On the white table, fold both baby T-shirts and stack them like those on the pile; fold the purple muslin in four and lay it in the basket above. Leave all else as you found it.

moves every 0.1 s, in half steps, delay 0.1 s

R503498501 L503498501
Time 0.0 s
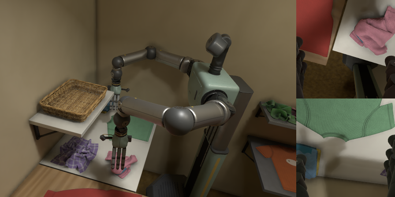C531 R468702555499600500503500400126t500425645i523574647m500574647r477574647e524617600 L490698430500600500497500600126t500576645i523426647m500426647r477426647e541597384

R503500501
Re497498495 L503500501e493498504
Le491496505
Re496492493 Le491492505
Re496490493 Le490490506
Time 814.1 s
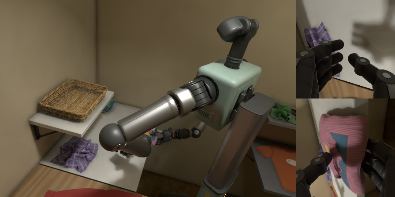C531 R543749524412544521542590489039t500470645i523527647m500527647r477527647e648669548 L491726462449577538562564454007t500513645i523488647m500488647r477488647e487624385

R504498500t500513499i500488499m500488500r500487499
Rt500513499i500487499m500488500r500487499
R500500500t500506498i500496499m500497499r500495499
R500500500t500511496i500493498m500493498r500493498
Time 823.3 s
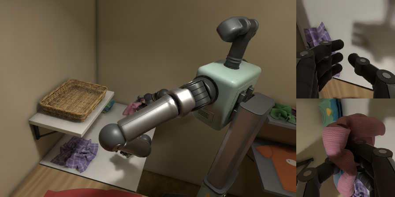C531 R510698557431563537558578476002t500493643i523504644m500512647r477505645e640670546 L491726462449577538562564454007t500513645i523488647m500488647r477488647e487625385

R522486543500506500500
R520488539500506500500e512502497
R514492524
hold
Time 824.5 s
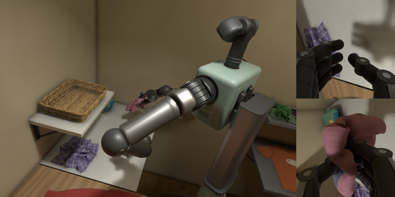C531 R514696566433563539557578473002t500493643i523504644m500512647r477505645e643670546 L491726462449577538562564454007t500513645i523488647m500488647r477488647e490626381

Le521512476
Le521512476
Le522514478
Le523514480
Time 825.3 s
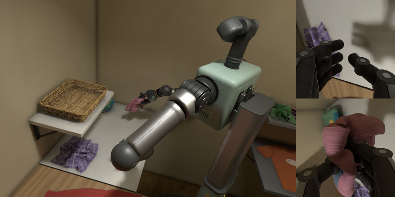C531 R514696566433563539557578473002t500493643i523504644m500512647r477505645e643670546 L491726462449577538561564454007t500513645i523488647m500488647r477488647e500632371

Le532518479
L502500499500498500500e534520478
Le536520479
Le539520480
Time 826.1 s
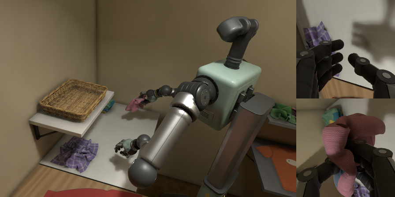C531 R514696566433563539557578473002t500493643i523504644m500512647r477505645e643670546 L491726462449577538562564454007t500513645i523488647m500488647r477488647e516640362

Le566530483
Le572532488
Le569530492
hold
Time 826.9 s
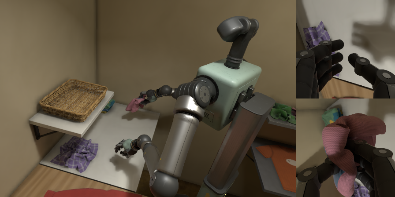C531 R514696566433563539557578473002t500493643i523504644m500512647r477505645e643670546 L491726462449577538562564454007t500513645i523488647m500488647r477488647e535648358

hold
hold
hold
L502498499
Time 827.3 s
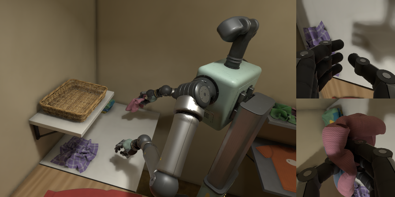C531 R514696566433563539557578473002t500493643i523504644m500512647r477505645e643670546 L491726462449577538562564454007t500513645i523488647m500488647r477488647e535648358

hold
hold
hold
Re499508487
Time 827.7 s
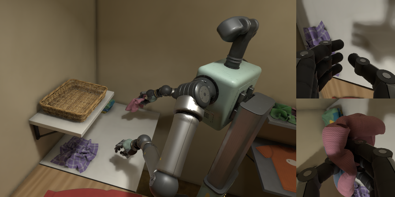C531 R514696566433563539557578473002t500493643i523504644m500512647r477505645e643670546 L491726462449577538562564454007t500513645i523488647m500488647r477488647e535648358

Re497518467
Re495524455
Re495522455
hold
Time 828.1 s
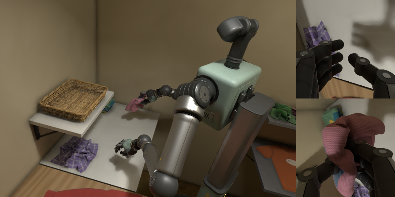C531 R514696566433563539557577473002t500493643i523504644m500512647r477505645e643673540 L491726462449577538562564454007t500513645i523488647m500488647r477488647e535648358

hold
hold
hold
B502500501
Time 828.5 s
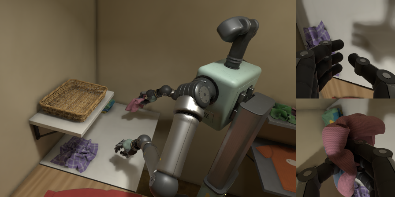C531 R514696566433563539557578473002t500493643i523504644m500512647r477505645e642674537 L491726462449577538562564454007t500513645i523488647m500488647r477488647e535648358

B509502504
B522504509
B535506514
B545508517
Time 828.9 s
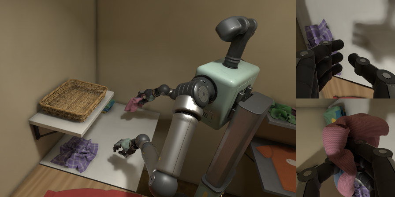C531 R508695567432562538557578474002t500493643i523504644m500512647r477505645e638674540 L487725462447576537562565456007t500513645i523488647m500488647r477488647e533649359

B552510520
B554510521
B550509520
B543508518
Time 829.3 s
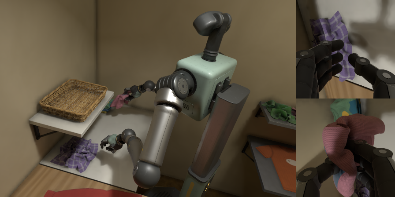C531 R481696574430563534559577477002t500493643i523504644m500512647r477505645e615674553 L466726469446577534565564459007t500513645i523488647m500488647r477488647e520649367

B533507514
B521504509
hold
hold
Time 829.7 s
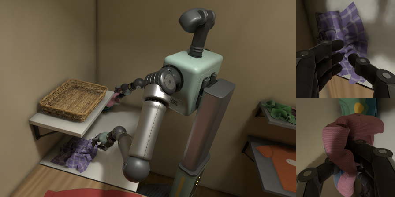C531 R466696576429563531560577479002t500493643i523504644m500512647r477505645e598674562 L455726470445577532567564462007t500513645i523488647m500488647r477488647e512648372

hold
hold
hold
hold
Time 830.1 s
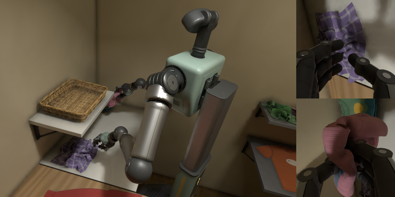C531 R468695576429563531559578479002t500493643i523504644m500512647r477505645e598674562 L457725470444577532566564462007t500513645i523488647m500488647r477488647e512648372

hold
hold
hold
hold
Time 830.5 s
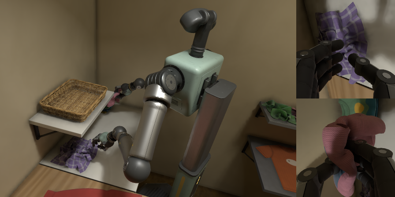C531 R467696576429563531560578479002t500493643i523504644m500512647r477505645e598674562 L455726470445577532567564462007t500513645i523488647m500488647r477488647e511648372

hold
hold
hold
hold
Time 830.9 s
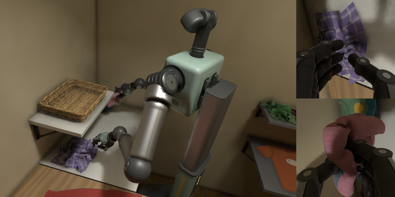C531 R467696576429563531560578479002t500493643i523504644m500512647r477505645e598674562 L456726470445577532567564462007t500513645i523488647m500488647r477488647e511648372

hold
hold
hold
hold
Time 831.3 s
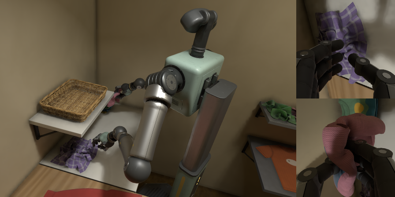C531 R467696576429563531560578479002t500493643i523504644m500512647r477505645e598674562 L456726470445577532567564462007t500513645i523488647m500488647r477488647e512648372

hold
hold
hold
hold
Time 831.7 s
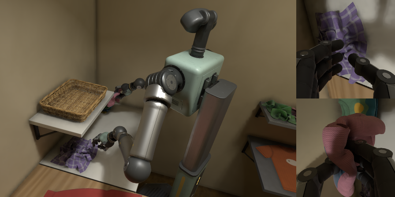C531 R467696576429563531560578479002t500493643i523504644m500512647r477505645e598674562 L456726470445577532567564462007t500513645i523488647m500488647r477488647e512648372

R494496513501500502500e491494512
R483496526501498502500e486488524
R477496532501498502500
R478496534502498503500
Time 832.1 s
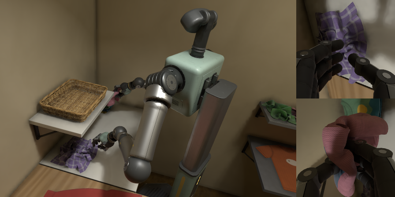C531 R464695580428562531559578480002t500493643i523504644m500512647r477505645e596673565 L456726470445577532567564462007t500513645i523488647m500488647r477488647e512648372

R480496530500496504500
R480494530
R480494530502498503500
R479496528502498503500
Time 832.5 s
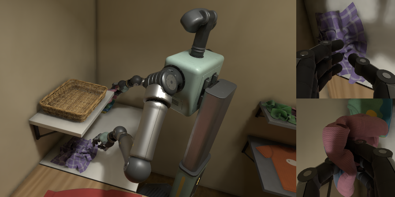C531 R459694586426561530558580482002t500493643i523504644m500512647r477505645e592672566 L456726470445577532567564462007t500513645i523488647m500488647r477488647e512648372

R479496531502498503500
R479496531502498503500
R480494533502498503500e477494504
R479496531
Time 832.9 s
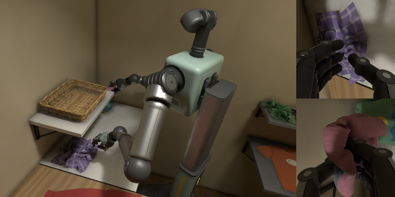C531 R453694593424558530556581484002t500493643i523504644m500512647r477505645e588670569 L456726470445577532567564462007t500513645i523488647m500488647r477488647e512648372

R475498528500498504500
R473500529501496506500
R473502529503496505500
R473500529502496503500
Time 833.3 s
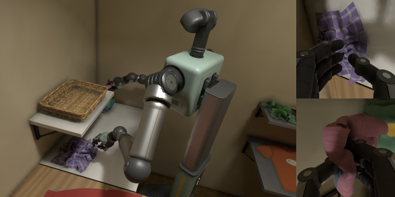C531 R447694600422556529554583486002t500493643i523504644m500512647r477505645e583668570 L456726470445577532567564462007t500513645i523488647m500488647r477488647e512648372

R474502527500496504500
R474502527501496506500
R472502528503498505500
R474502527502498503500
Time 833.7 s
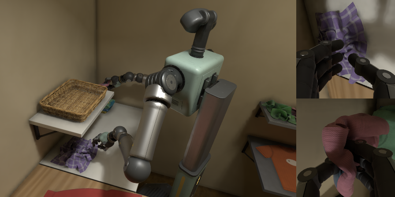C531 R441695606420553527552585488002t500493643i523504644m500512647r477505645e577665572 L456726470445577532567564462007t500513645i523488647m500488647r477488647e512648372

R475506521502498503500e472478516
R477510516501498506500e475480512
R479514512501498506500e476484502
R482514508502496503500e475488496
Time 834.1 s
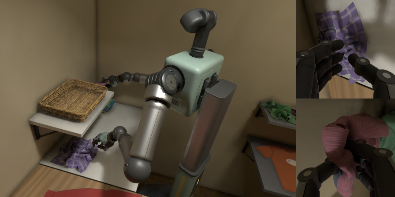C531 R434697610418550527549587490002t500493643i523504644m500512647r477504645e572661575 L456726470445577532567564462007t500513645i523488647m500488647r477488647e512648372

R490506506
R499502503501500502500
hold
hold
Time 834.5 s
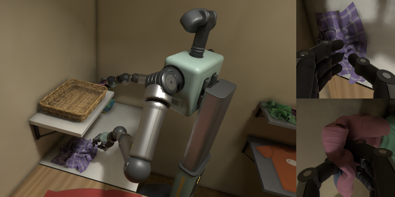C531 R432699611417548526548587492002t500493643i523504644m500512647r477504645e568659574 L456726470445577532567564462007t500513645i523488647m500488647r477488647e512648372

R504496500
hold
hold
hold
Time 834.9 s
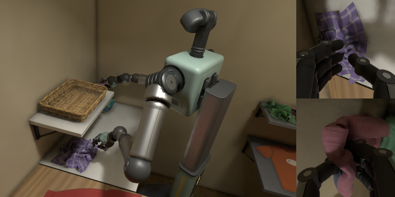C531 R432699611416548526548587492002t500493643i523504644m500512647r477504645e569660574 L456726470445577532567564462007t500513645i523488647m500488647r477488647e512648372

hold
hold
hold
hold
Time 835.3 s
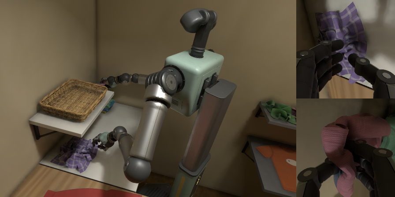C531 R432699611416548526548587492002t500493643i523504644m500512647r477504645e569660574 L456726470445577532567564462007t500513645i523488647m500488647r477488647e512648372

hold
hold
hold
hold
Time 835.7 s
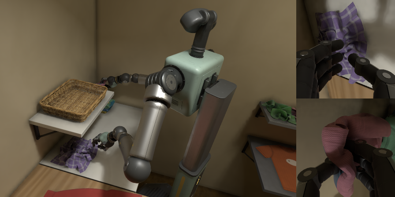C531 R432699611416548526548587492002t500493643i523504644m500512647r477504645e569660574 L456726470445577532567564462007t500513645i523488647m500488647r477488647e512648372

hold
hold
hold
hold
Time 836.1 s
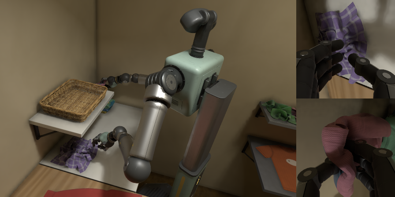C531 R432699611416548526548587492002t500493643i523504644m500512647r477504645e569660574 L456726470445577532567564462007t500513645i523488647m500488647r477488647e512648372

hold
hold
R496504500
R491508501500502500500
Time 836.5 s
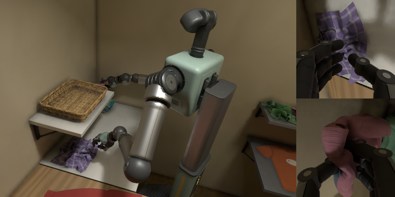C531 R432699611416548526548587492002t500493643i523504644m500512647r477504645e569660574 L456726470445577532567564462007t500513645i523488647m500488647r477488647e512648372

R488510500
R488510500
R489510502500502500500
R491510501
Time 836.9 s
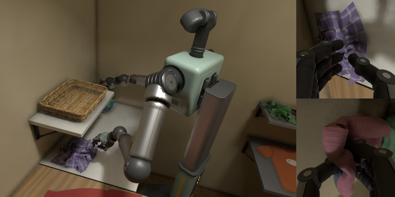C531 R429702611417548527548587491002t500493643i523504644m500512647r477504645e565658573 L456726470445577532567564462007t500513645i523488647m500488647r477488647e512648372

R494512501
R498514501
R500518500e488488503
R500518500e487486505
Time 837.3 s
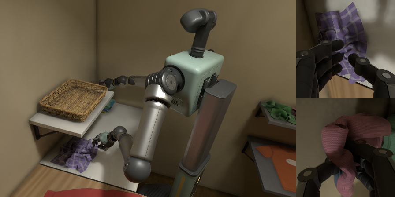C531 R427705611417549528548587491002t500493643i523504644m500512647r477504645e561657572 L456726470445577532567564462007t500513645i523488647m500488647r477488647e512648372

R502516503
R503518501
R503518498
R503516498
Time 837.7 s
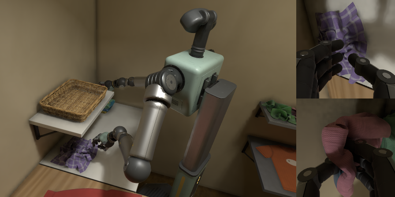C531 R427710611417549527548587491002t500493643i523504644m500512647r477504645e559655572 L456726470445577532567564462007t500513645i523488647m500488647r477488647e512648372

R504518500
R507516500
R514508496499500498500
R522504494
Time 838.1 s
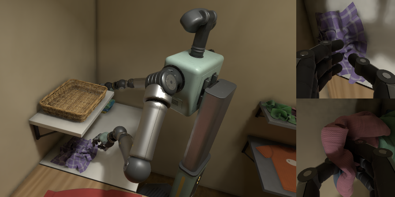C531 R427713611417549527548587491002t500493643i523504644m500512647r477504645e558655571 L456726470445577532567564462007t500513645i523488647m500488647r477488647e512648372

R527500494499500498500
R527500494
R522500494499500498500
R520502495
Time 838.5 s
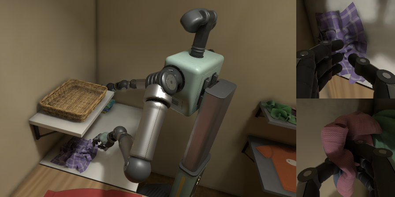C531 R432714610418550527550586490002t500493643i523504644m500512647r477504645e563658572 L456726470445577532567564462007t500513645i523488647m500488647r477488647e512648372

R519504493
R519506493
R520502495499500498500
R520504495
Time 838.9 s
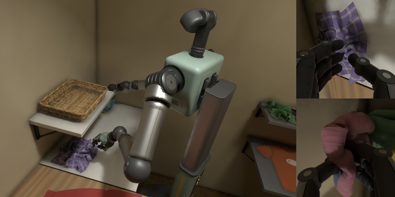C531 R436715609418551527550586490002t500493643i523504644m500512647r477504645e568660572 L456726470445577532567564462007t500513645i523488647m500488647r477488647e512648372

R519506493
R518506494
R518508494499500498500
R518508494
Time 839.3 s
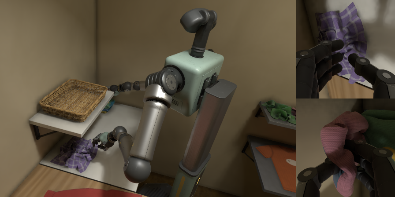C531 R439717608419552527551585489002t500493643i523503644m500512647r477504645e572662573 L456726470445577532567564462007t500513645i523488647m500488647r477488647e512648372

R518506494
R516508495
R511504496499500498500
R506500499
